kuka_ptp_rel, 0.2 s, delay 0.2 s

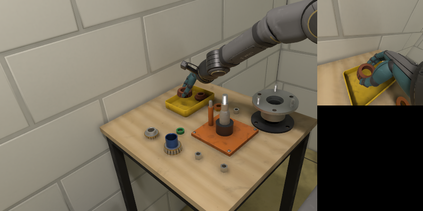R joints -13 33 -14 95 129 -10 -63, 653 -6 68, 46 33 -82, 59 -81 0, 46, tips 11 10 105, 20 68 105, 6 70 106. Torso joints 449. Base. Camera 67 562 504, 69 -52 -51, -65 -75 -12

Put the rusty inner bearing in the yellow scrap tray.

PTP_REL {A1 0.18, A2 0.16, A3 0.16, A4 -0.20, A5 -0.06, A6 -0.02, A7 -0.15}
GRIP(31.8)
